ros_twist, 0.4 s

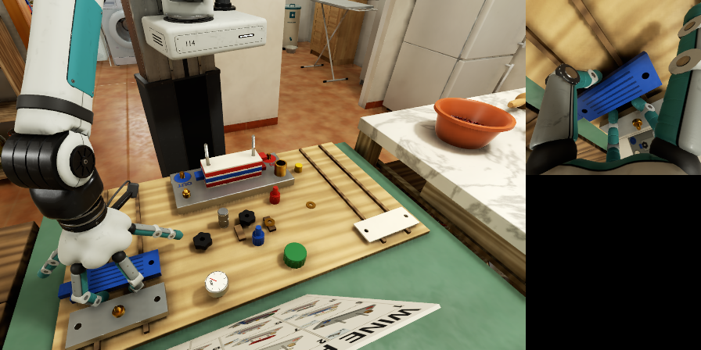R 556 -411 34, 0 0 -100, 97 -25 0, 64, tips 0 -40 146, 113 -37 129, 24 32 146, -24 32 146, -113 -37 129. Base. Camera 914 -370 481, -61 48 -63, 60 80 3

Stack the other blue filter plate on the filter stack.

twist: {linear: {x: 0.000, y: 0.000, z: 0.000}, angular: {x: 0.00, y: 0.00, z: 0.00}}
gripper: {position: 0.043}
thumb: {thumb_x: 0.000, thumb_y: 0.020, thumb_z: -0.003}
index: {index_x: -0.003, index_y: 0.001, index_z: 0.003}
middle: {middle_x: -0.011, middle_y: -0.013, middle_z: 0.000}
ring: {ring_x: 0.009, ring_y: -0.012, ring_z: 0.000}
little: {little_x: 0.004, little_y: 0.001, little_z: 0.003}
cmd_vel: {linear: {x: 0.000, y: 0.000}, angular: {z: 0.000}}
